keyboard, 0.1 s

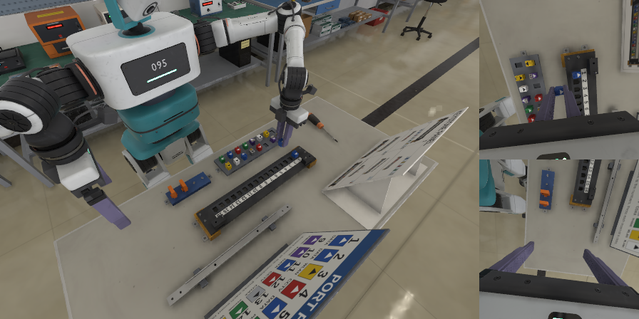R -297 431 247, 0 100 0, 61 0 -79, 128. L 154 582 585, -1 100 1, 61 1 -79, 21. Base. Camera 679, -1 76 65, 100 1 0

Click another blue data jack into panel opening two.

L> d8 f3 s11 x21
